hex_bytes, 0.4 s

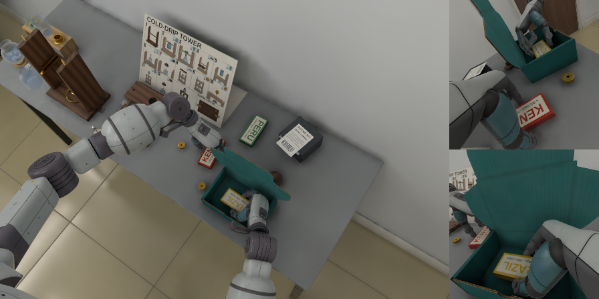R -74 1427 437, -54 76 37, 57 1 82, 33, tips 22 21 153, 22 92 155, 9 56 79. L -184 1437 649, 0 100 0, -89 -1 45, 46, tips 21 -13 153, 21 -103 155, 8 -54 93. Base. Camera 1461, -8 91 41, 100 9 0

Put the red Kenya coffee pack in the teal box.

7CB800841800800800DA2800800800800800800800800800800800800800800800B188007C6800800850800800800800800800800
